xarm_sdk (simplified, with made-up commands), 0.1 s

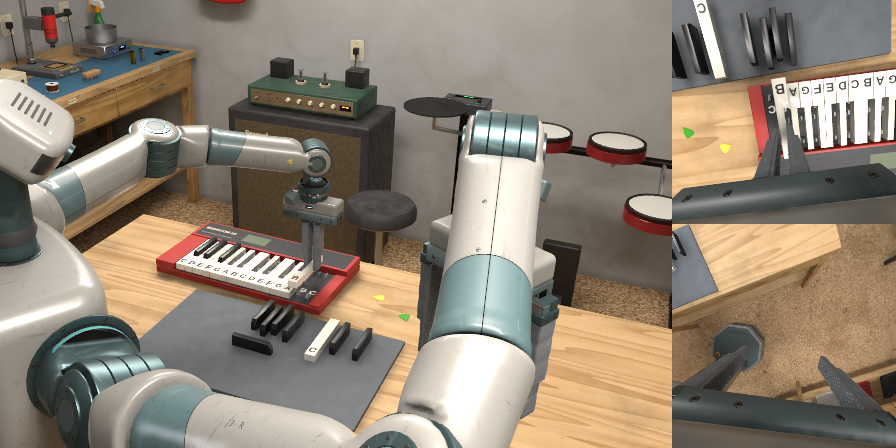R 388 -481 1272, 0 0 -100, 0 -100 0, 128. L 765 300 936, -1 0 -100, -46 89 0, 11. Base. Camera -163 -900 1776, 57 69 -44, 78 -63 2
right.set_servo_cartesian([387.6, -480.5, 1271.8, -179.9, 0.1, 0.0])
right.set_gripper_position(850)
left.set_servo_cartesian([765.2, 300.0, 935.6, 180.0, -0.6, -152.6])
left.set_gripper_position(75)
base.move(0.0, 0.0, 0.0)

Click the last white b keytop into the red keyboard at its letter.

right.set_servo_cartesian([387.3, -480.3, 1272.0, -179.9, 0.1, 0.0])
left.set_servo_cartesian([773.3, 300.5, 925.8, 180.0, -0.1, -153.8])
left.set_gripper_position(2)
